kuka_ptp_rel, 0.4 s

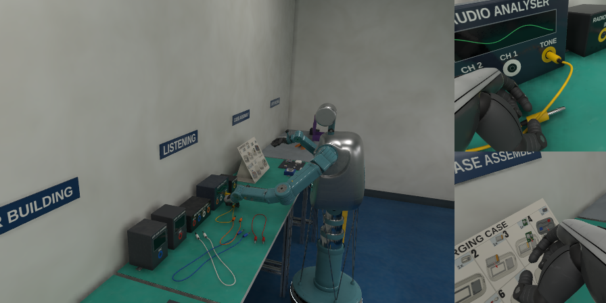R joints 12 48 11 131 26 -75 102, 522 -382 1086, 72 42 -55, 50 -87 0, 7, tips 18 31 106, 18 63 108, 6 44 74. L joints 48 41 -49 68 88 -41 3, 591 235 828, -8 -54 -84, -99 14 0, 7, tips 17 -31 106, 18 -63 108, 6 -44 74. Torso joints 314. Base. Camera -89 2051 1710, 36 -90 -26, -93 -38 1

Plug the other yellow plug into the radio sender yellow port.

R: PTP_REL {A1 0.07, A2 0.00, A3 -0.08, A4 -0.07, A5 -0.02, A6 0.01, A7 0.00}
R: GRIP(7.7)
L: PTP_REL {A1 -0.61, A2 -1.20, A3 0.18, A4 -1.72, A5 0.34, A6 0.67, A7 -1.70}
L: GRIP(0.0)
L: SET_thumb({thumb_x 0.0, thumb_y -4.7, thumb_z 0.9})
L: SET_index({index_x -0.8, index_y 4.7, index_z 0.1})
